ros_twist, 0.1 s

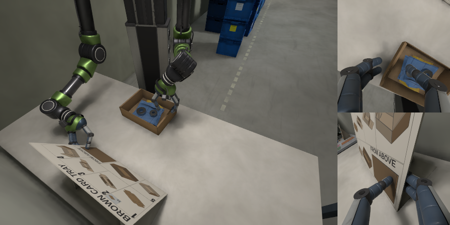R 589 -148 87, 69 54 -48, 49 -84 -24, 2, tips 0 -10 144, 12 10 146, -12 9 146. L 371 178 152, 14 0 -99, 0 -100 0, 51, tips 0 35 146, 12 -33 146, -12 -33 147. Base. Camera 858 273 693, -65 -11 -76, -15 99 -2

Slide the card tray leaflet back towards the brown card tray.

right_twist: {linear: {x: -0.050, y: -0.046, z: -0.004}, angular: {x: 0.03, y: 0.01, z: -0.09}}
right_gripper: {position: 0.000}
right_thumb: {thumb_x: 0.000, thumb_y: 0.000, thumb_z: 0.000}
right_index: {index_x: 0.000, index_y: 0.000, index_z: 0.000}
right_middle: {middle_x: 0.000, middle_y: 0.000, middle_z: 0.000}
left_twist: {linear: {x: 0.000, y: 0.000, z: 0.000}, angular: {x: 0.00, y: 0.00, z: 0.00}}
left_gripper: {position: 0.051}
left_thumb: {thumb_x: 0.000, thumb_y: 0.000, thumb_z: 0.000}
left_index: {index_x: 0.000, index_y: 0.000, index_z: 0.000}
left_middle: {middle_x: 0.000, middle_y: 0.000, middle_z: 0.000}
cmd_vel: {linear: {x: 0.000, y: 0.000}, angular: {z: 0.00}}
